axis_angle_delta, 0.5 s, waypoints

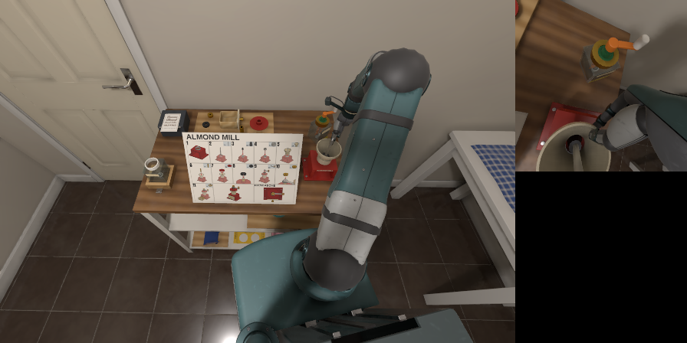R 511 -252 997, -46 38 -80, 62 -51 -60, 0, tips 16 40 124, 18 53 126, 6 44 72. Base. Head -12 58. Camera 8 159 1703, 51 -10 -85, -20 -98 0

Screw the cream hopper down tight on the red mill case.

position: -2.2 -1.4 0.1; rotation: -0.01 -0.01 -1.00 29.1; thumb: 0.1 1.4 -0.5; index: 0.2 -1.9 -0.8; middle: 0.0 0.0 -0.6
base: 0.0 0.0 0.0
head: 0.1 0.0
